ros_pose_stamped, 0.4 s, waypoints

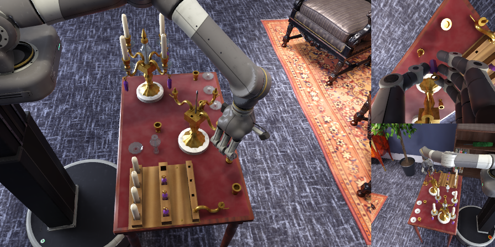R 673 -214 158, -4 -2 -100, -84 -55 4, 15, tips 0 -19 175, 30 15 177, 0 19 178, -30 14 177. Base. Camera 421 -699 917, 12 62 -78, 98 -17 2
pose: {position: {x: 0.6734, y: -0.2138, z: 0.1579}, orientation: {x: 0.879, y: -0.476, z: -0.014, w: 0.018}}
gripper: {position: 0.0152}
thumb: {thumb_x: 0.0000, thumb_y: -0.0191, thumb_z: 0.1749}
index: {index_x: 0.0303, index_y: 0.0152, index_z: 0.1769}
middle: {middle_x: 0.0000, middle_y: 0.0194, middle_z: 0.1779}
ring: {ring_x: -0.0303, ring_y: 0.0137, ring_z: 0.1768}
base: {forward: 0.0000, left: 0.0000, turn_left: 0.000}

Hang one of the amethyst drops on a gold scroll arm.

pose: {position: {x: 0.6829, y: -0.2012, z: 0.1566}, orientation: {x: 0.889, y: -0.457, z: -0.010, w: 0.016}}
gripper: {position: 0.0006}
thumb: {thumb_x: 0.0000, thumb_y: -0.0160, thumb_z: 0.1739}
index: {index_x: 0.0303, index_y: 0.0157, index_z: 0.1769}
middle: {middle_x: 0.0000, middle_y: 0.0156, middle_z: 0.1771}
ring: {ring_x: -0.0303, ring_y: 0.0138, ring_z: 0.1766}
base: {forward: 0.0002, left: 0.0000, turn_left: 0.000}
